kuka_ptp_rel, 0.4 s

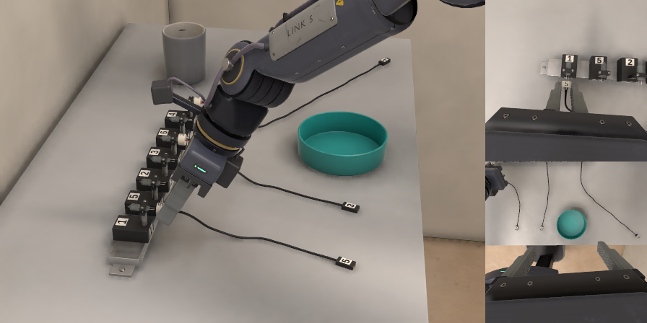R joints 4 8 4 91 -21 82 3, 415 -304 323, 0 0 -100, 0 -100 0, 110. L joints -39 70 -16 71 -40 31 56, 624 -73 62, 50 4 -86, -8 -99 -9, 16. Torso joints 528. Camera 471 774 671, 6 -85 -53, -100 -7 0

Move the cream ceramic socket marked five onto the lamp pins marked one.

L: PTP_REL {A1 0.10, A2 0.34, A3 0.10, A4 -0.53, A5 0.09, A6 0.17, A7 -0.13}
L: GRIP(0.4)
